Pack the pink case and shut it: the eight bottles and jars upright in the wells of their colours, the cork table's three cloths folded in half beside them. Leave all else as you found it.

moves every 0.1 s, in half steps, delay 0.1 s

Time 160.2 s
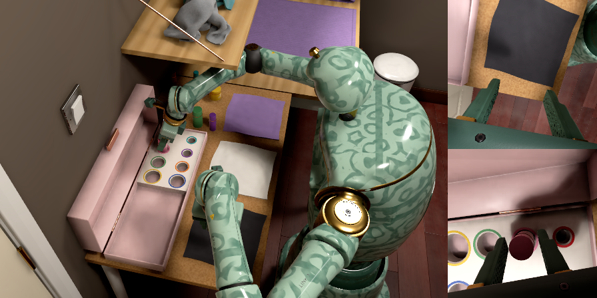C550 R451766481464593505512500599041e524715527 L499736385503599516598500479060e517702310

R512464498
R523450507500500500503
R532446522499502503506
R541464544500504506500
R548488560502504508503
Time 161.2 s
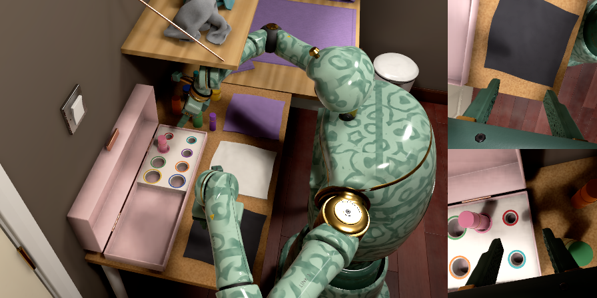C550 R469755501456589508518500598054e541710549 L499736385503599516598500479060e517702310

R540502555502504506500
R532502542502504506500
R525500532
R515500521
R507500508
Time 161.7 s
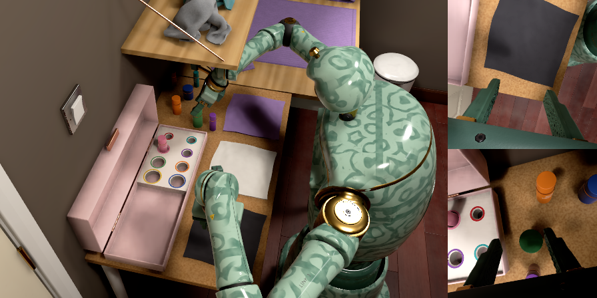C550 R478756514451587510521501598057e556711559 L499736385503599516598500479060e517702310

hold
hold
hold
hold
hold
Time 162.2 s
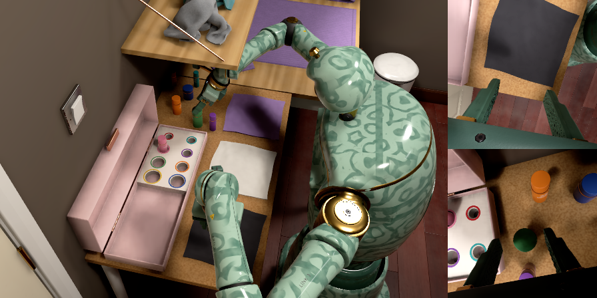C550 R479756515451587510521500598057e557711559 L499736385503599516598500479060e517702310

hold
hold
R498508501
R496520501501500502496
R496528501
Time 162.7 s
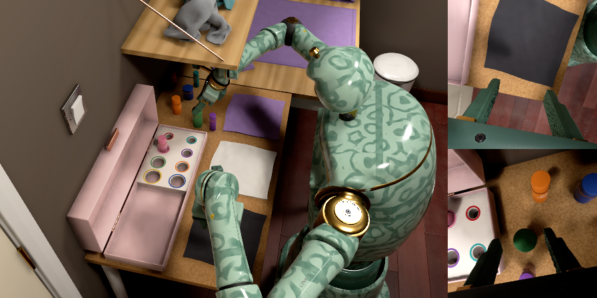C550 R479757515451587510521500598056e557712559 L499736385503599516598500479060e517702310

R495530504500500500497
R494530502500500500500
R494528502
R498522501
R499516503
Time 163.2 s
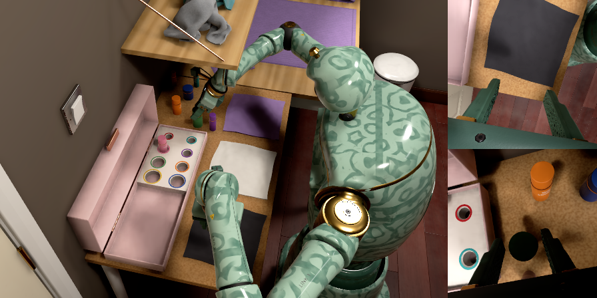C550 R477764515451587511521500598050e557716559 L499736385503599516598500479060e517702310

R501510502
hold
hold
R500498500500500500494
hold
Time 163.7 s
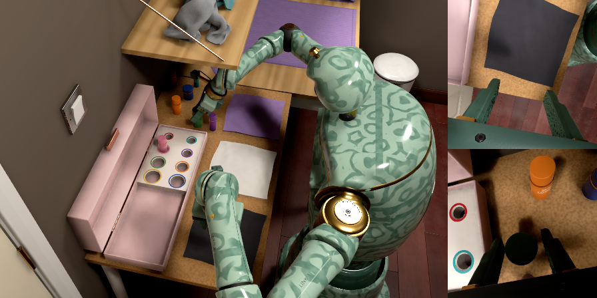C550 R477767516451587511521500598050e557717559 L499736385503599516598500479060e517702310

hold
R502498499500500500494
hold
R500498500500500500494
hold
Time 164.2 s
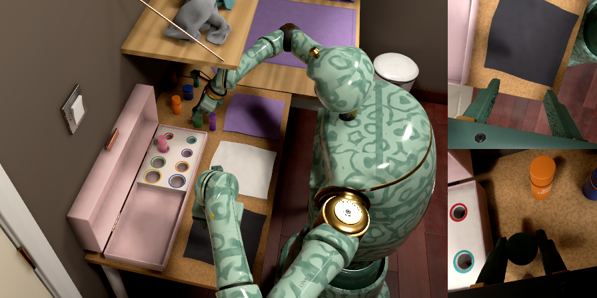C550 R477767516451587511521500598038e557717559 L499736385503599516598500479060e517702310

R502498499501500502494
hold
hold
R500500500
hold
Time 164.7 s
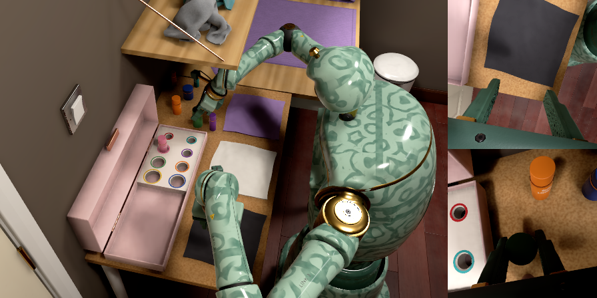C550 R477767516450586511521500598035e557717559 L499736385503599516598500479060e517702310

hold
hold
hold
R500482500
R499462498
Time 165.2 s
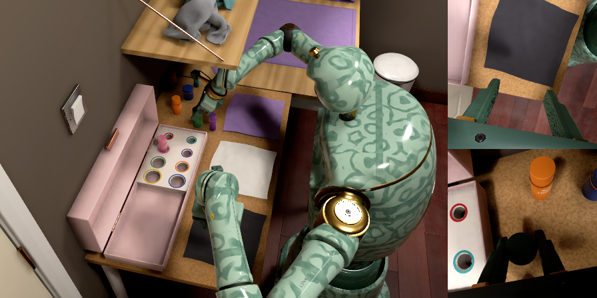C550 R477767516451586511521500598035e557717559 L499736385503599516598500479060e517702310

R499446490
R497444476
R494462454501498497500
R490482434
R487494424500496500500
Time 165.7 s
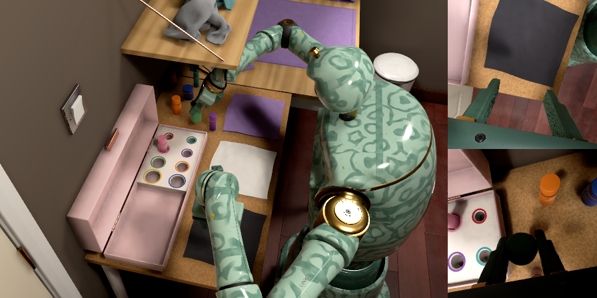C550 R476756511451586511521500598035e552712557 L499736385503599516598500479060e517702310

R486498423e446490460
R486498423500496500500
R484498423499496498500
R483498424498496501500
R481500424498496501500
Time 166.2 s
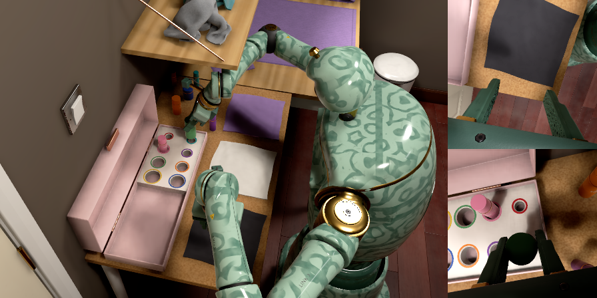C550 R471755488451587509518500598035e535709543 L499736385503599516598500479060e517702310

R481498424500494500500
R477498426500494500500
R467498433
R454498445499496503500
R442498468
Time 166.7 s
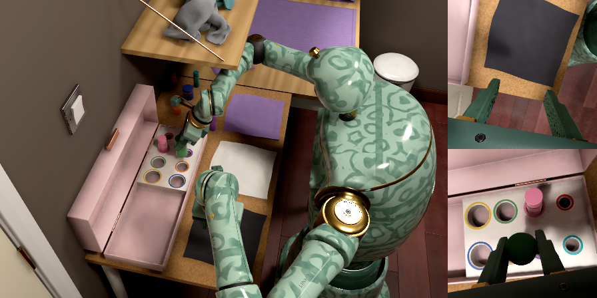C550 R465755471451587507514500599035e525709530 L499736385503599516598500479060e517702310

R434498489
R438500503
R449504505
R468512506
R487520504
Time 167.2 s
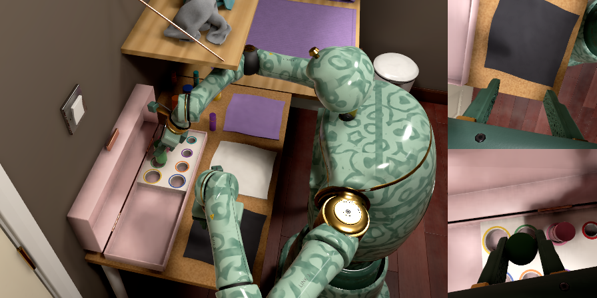C550 R448756467451587506513500599035e520712519 L499736385503599516598500479060e517702310

R499516503
hold
hold
hold
R500498500
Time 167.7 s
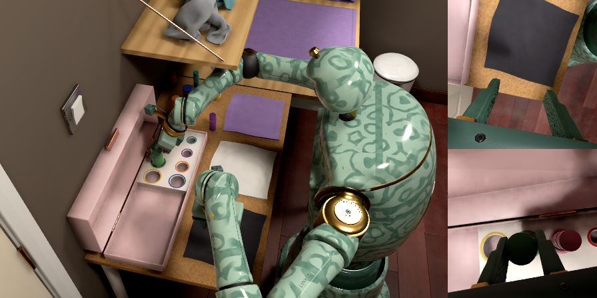C550 R447759467450587506513500599035e520714519 L499736385503599516598500479060e517702310

hold
hold
hold
hold
hold
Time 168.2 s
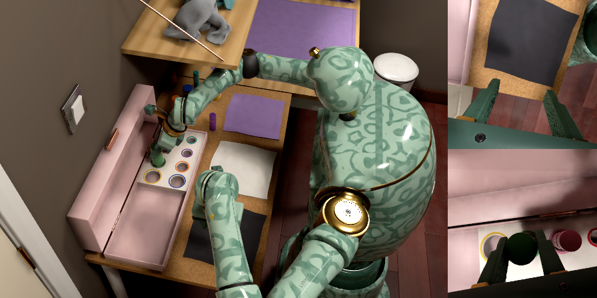C550 R447759467450587506513500599035e520714519 L499736385503599516598500479060e517702310

hold
hold
hold
hold
hold
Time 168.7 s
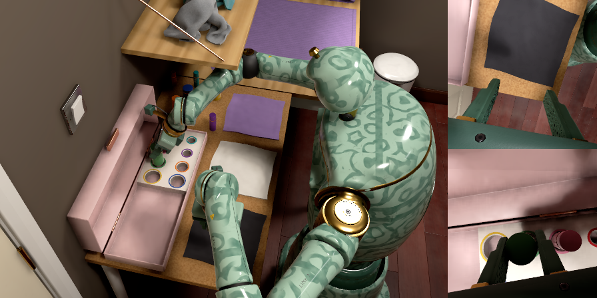C550 R447759467450587506513500599035e520714519 L499736385503599516598500479060e517702310

hold
hold
R503500501
R503502501
R500506500
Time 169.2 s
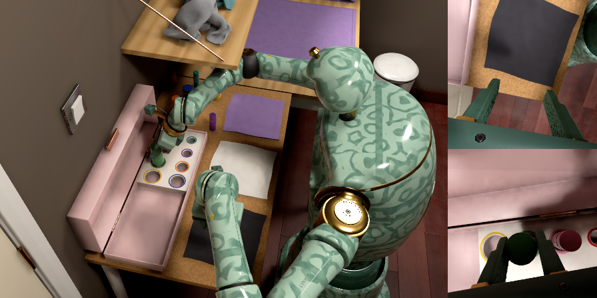C550 R447759467450587506513500599035e520714519 L499736385503599516598500479060e517702310

R500510500
R502510499
R502510499
R502510499
R502510499
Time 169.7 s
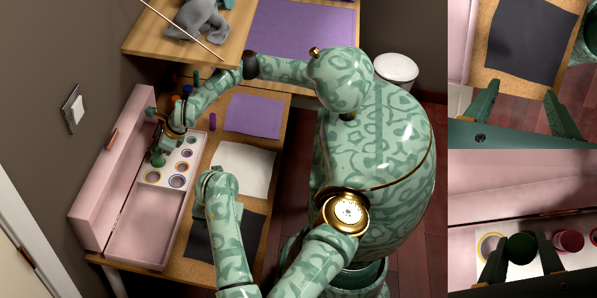C550 R447762467450587506513500599035e520716519 L499736385503599516598500479060e517702310

R500510500
R501510502
R502510499
R502510499
R502510499
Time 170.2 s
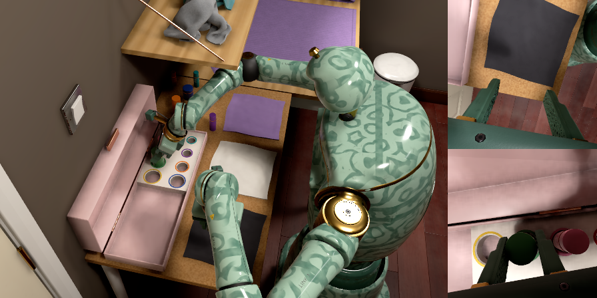C550 R447765467450587506513500599035e520717519 L499736385503599516598500479060e517702310

R503510501
R500500500
hold
hold
hold
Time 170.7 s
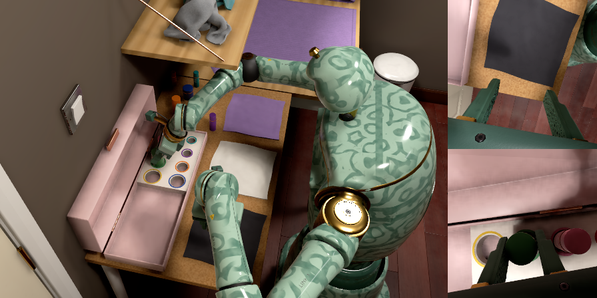C550 R447765467450587506513500599035e520717519 L499736385503599516598500479060e517702310

hold
hold
hold
hold
R503500501500500500514
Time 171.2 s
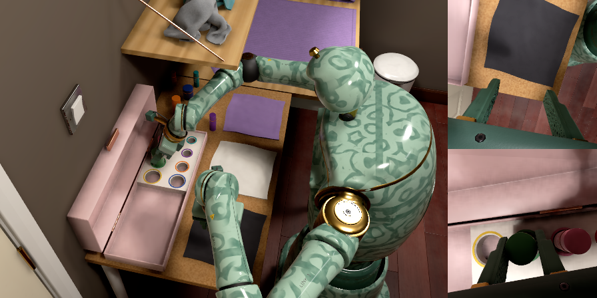C550 R447765467450586506513500599035e520717519 L499736385503599516598500479060e517702310

hold
hold
R500498500
R500496500
R506480498
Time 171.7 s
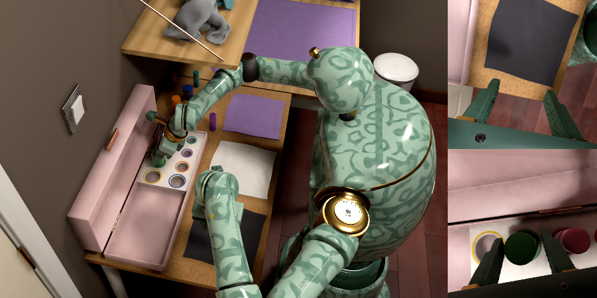C550 R447766467450587506513500599049e521718519 L499736385503599516598500479060e517702310

R512462498
R519450509
R526446521500502500503
R533462544
R540482567501504497504
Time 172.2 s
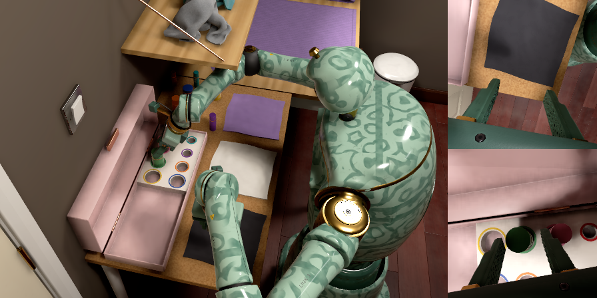C550 R451756469450586506513500599049e522712523 L499736385503599516598500479060e517702310

R541496579501506497500
R541500579500506500500
R541500579500506500500
R541500579499506498504
R541500579501504497500
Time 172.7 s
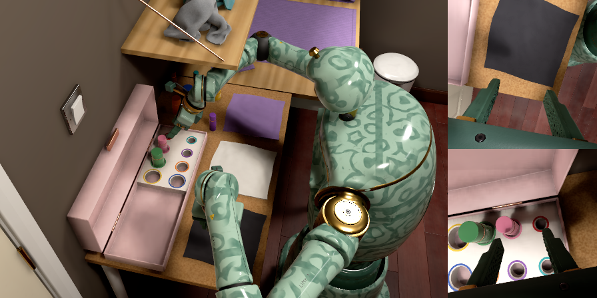C550 R461754488450586509517500598053e533711540 L499736385503599516598500479060e517702310

R541500579502504499500
R541500579500506500500
R541500579499506498504
R541500579499506498500
R541498579
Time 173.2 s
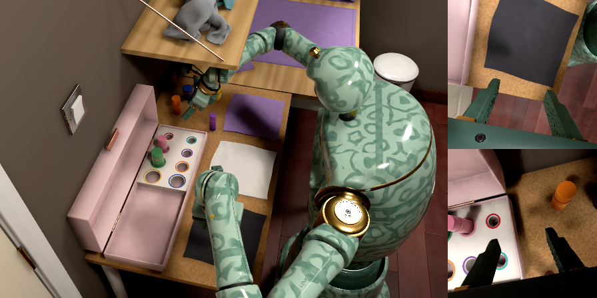C550 R473754509451587511522500598061e549711555 L499736385503599516598500479060e517702310

R541498579502504499500
R541500577502506499503
R541500577500506500500
R541498577500506500500
R540502575500506500500
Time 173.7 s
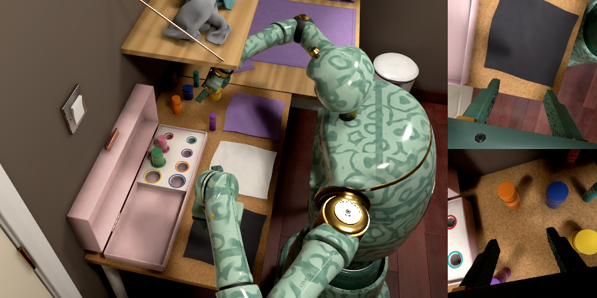C550 R484754530452587513526500597064e569711564 L499736385503599516598500479060e517702310

R537506572
R532516563
R526526551502502499503
R520528536
R514522525
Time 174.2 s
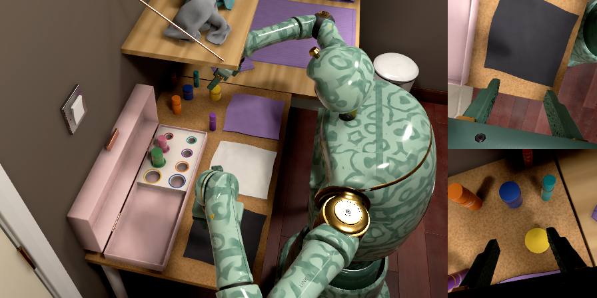C550 R493758549453587515529500596067e587711568 L499736385503599516598500479060e517702310

R509514514
R504504505
hold
hold
hold
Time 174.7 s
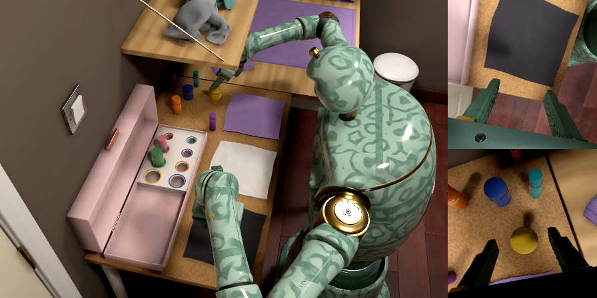C550 R495761551453587515529499596067e588711568 L499736385503599516598500479060e517702310

hold
hold
hold
hold
hold
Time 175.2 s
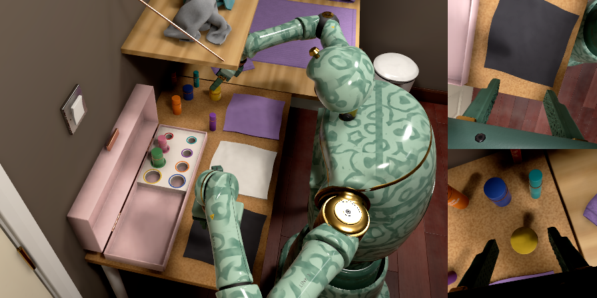C550 R495760551453587515529499596067e588711568 L499736385503599516598500479060e517702310

R500508500500500500497
R500518500498500501494
R497526499
R497530499500500500497
R497528499
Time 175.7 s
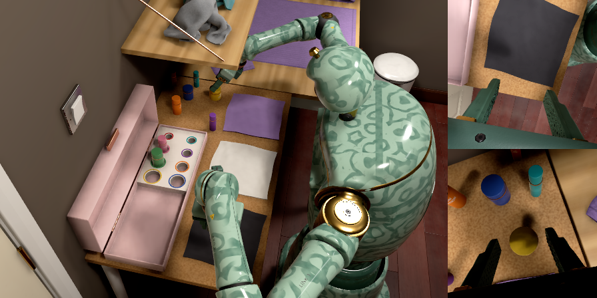C550 R494764551453587514529500596061e588712568 L499736385503599516598500479060e517702310

R498526501
R498520501
R500516500
hold
R500502500498500501497
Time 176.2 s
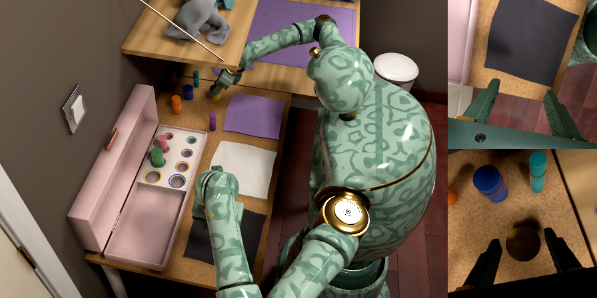C550 R494771551453587515529500596058e587714567 L499736385503599516598500479060e517702310

R500498500498500501497
R500498500500500500494
hold
R502498499501500502494
hold
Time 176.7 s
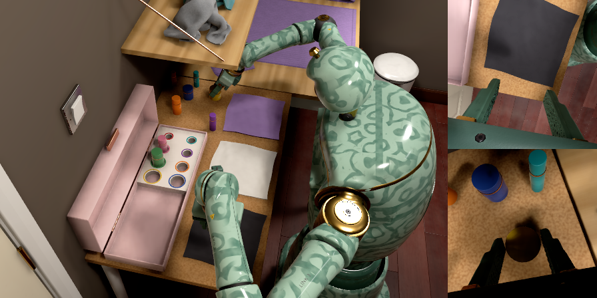C550 R493771551452587514529500596044e587714567 L499736385503599516598500479060e517702310

R502500499500500500494
R500500500
hold
hold
hold
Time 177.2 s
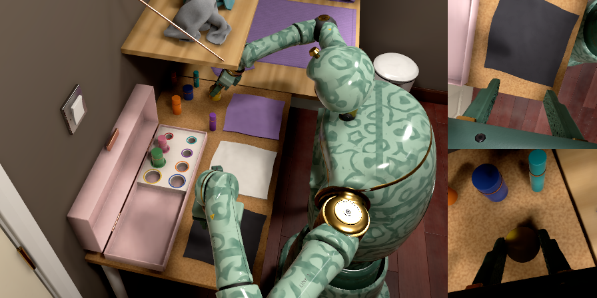C550 R494771551452587514529500596043e587714567 L499736385503599516598500479060e517702310

hold
R500482500
R499462498
R495446489e492482500
R487444479
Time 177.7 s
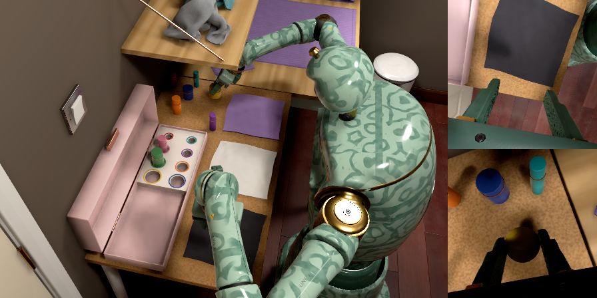C550 R493767551452587514529500596043e587713567 L499736385503599516598500479060e517702310

R473460460
R463484442
R458496433
R461498428
R467498427
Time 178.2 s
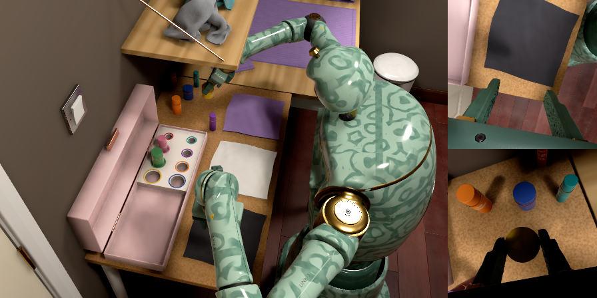C550 R486759540452587514529500596043e575712566 L499736385503599516598500479060e517702310

R473498427
R478498423
R482500422500498500500
R486498421
R486498423
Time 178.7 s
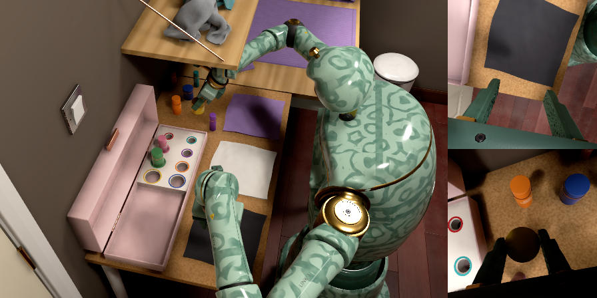C550 R478759518452587514529500596043e555714558 L499736385503599516598500479060e517702310

R486498421500498500500e441492464
R484500421
R484498421
R486498423500498500500
R486498423
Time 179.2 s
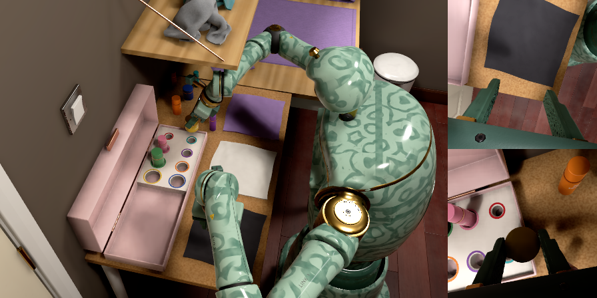C550 R473759497452587514528500596043e539712547 L499736385503599516598500479060e517702310

R484498423
R484498421498498501500
R486498421
R484498423
R481498424
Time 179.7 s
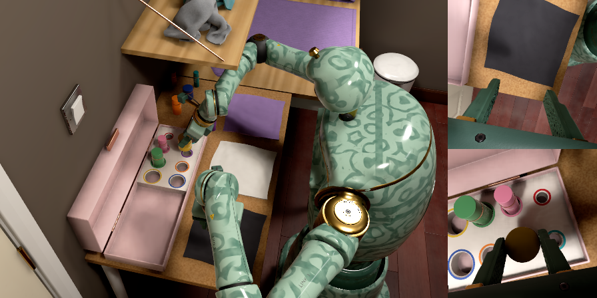C550 R468759476452587513527500596043e526711531 L499736385503599516598500479060e517702310

R478498423
R474498424
R469498428
R461498437
R447496458
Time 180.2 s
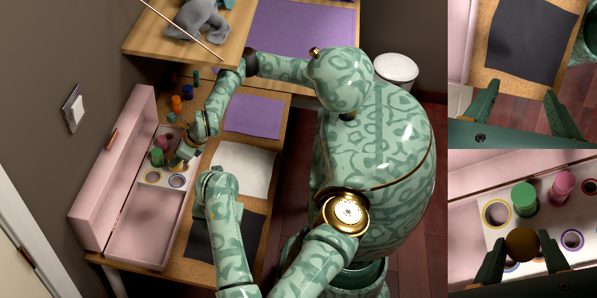C550 R461759456452587513527500596043e517711512 L499736385503599516598500479060e517702310

R435496480
R437500499
R446504508
R467512508
R487520504
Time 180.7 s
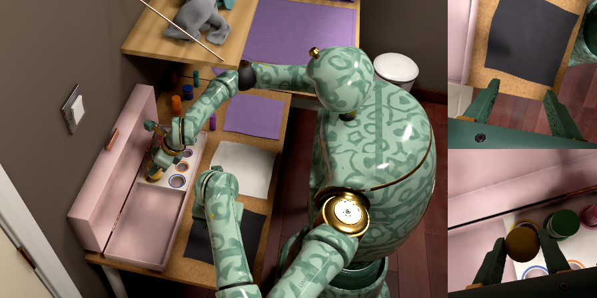C550 R447760452452587513527500596043e515713503 L499736385503599516598500479060e517702310

R497516503
hold
hold
hold
hold
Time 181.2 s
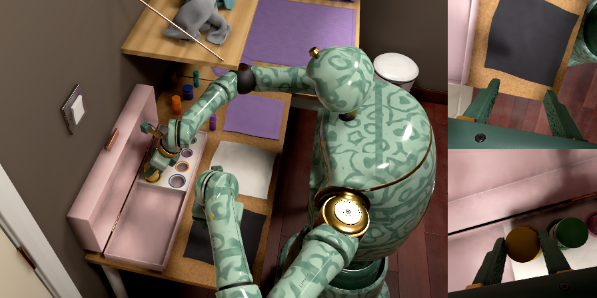C550 R445763453452587513527500596043e516715503 L499736385503599516598500479060e517702310

hold
hold
hold
hold
hold
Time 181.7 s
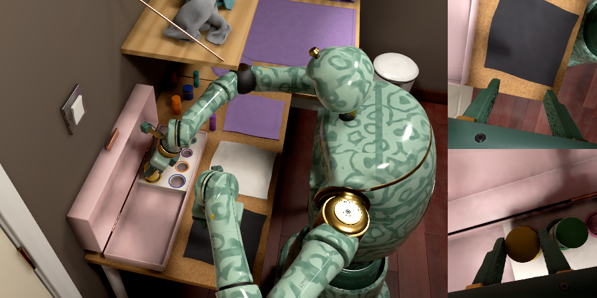C550 R445763453452587513527500596043e516715503 L499736385503599516598500479060e517702310

hold
hold
hold
hold
hold
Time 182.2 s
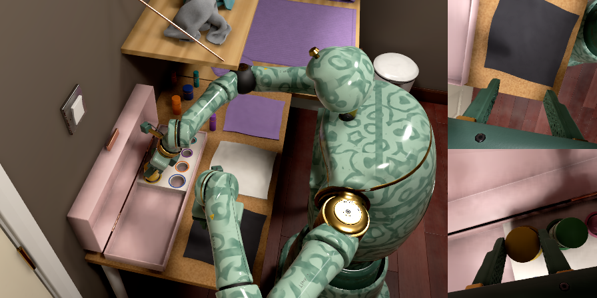C550 R445763453452587513527500596043e516715503 L499736385503599516598500479060e517702310

hold
hold
R500500500
R499502498
R499506498
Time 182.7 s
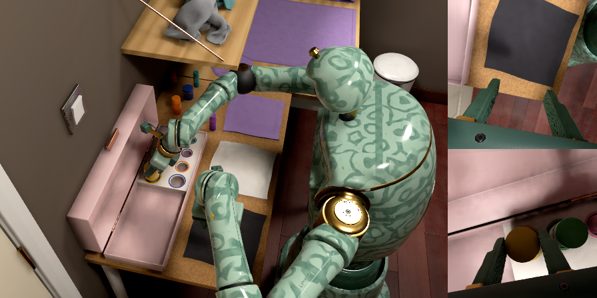C550 R444763453452587513527500596043e516715502 L499736385503599516598500479060e517702310

R502510499
R503510501
R500508500
R500508500
R502510499
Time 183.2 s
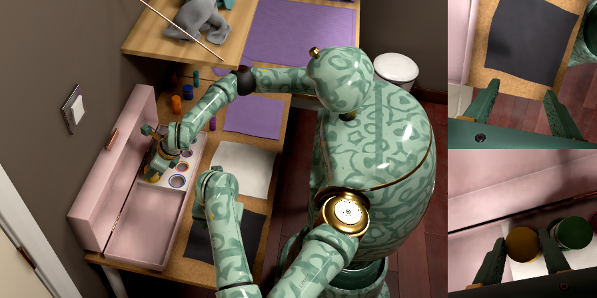C550 R444766453452587513527500596043e516717502 L499736385503599516598500479060e517702310

R502510499
R502510499
R502510499
R502510499
R500510500
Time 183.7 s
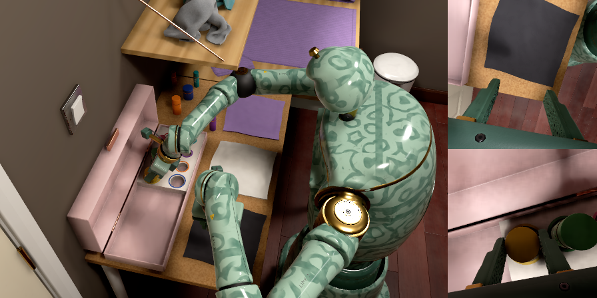C550 R444769453452587513527500596043e516719502 L499736385503599516598500479060e517702310

R500510500
R500498500
hold
hold
hold
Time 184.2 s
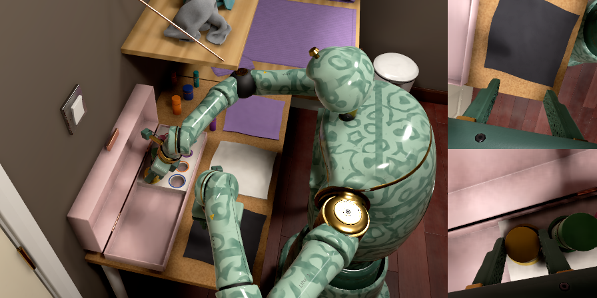C550 R444769453452587513527500596043e516719502 L499736385503599516598500479060e517702310

hold
hold
hold
hold
R502500499500500500510
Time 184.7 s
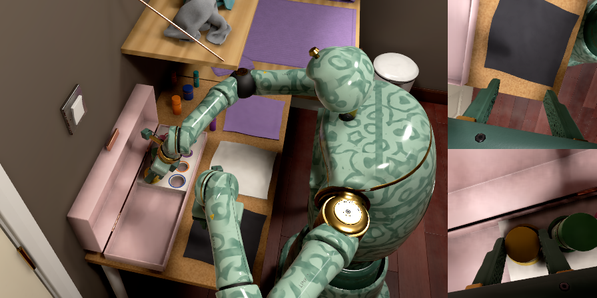C550 R444769453452587513527500596043e516719502 L499736385503599516598500479060e517702310

R502500499500500500505
hold
hold
R501494502
R504480501
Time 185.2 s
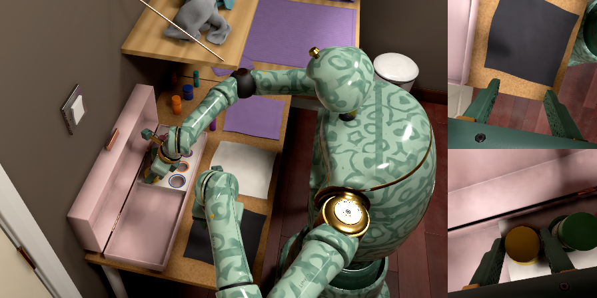C550 R444769453452587513527500596048e516719502 L499736385503599516598500479060e517702310

R508460500
R513440500
R517434507
R519448534
R520468563500498500500
